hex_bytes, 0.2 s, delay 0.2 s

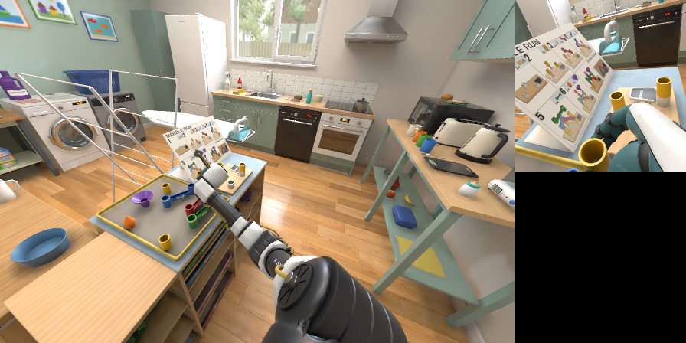R -235 479 667, -71 64 29, 38 0 93, 30, tips 15 23 124, 24 68 125, 6 68 125, -10 42 56, -22 42 51. Base. Head -57 31. Camera 1420, 3 55 83, 100 -6 0

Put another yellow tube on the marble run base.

7F6811816800800800D8A80080080080080080080080080080080080080080080080680D7FB800800
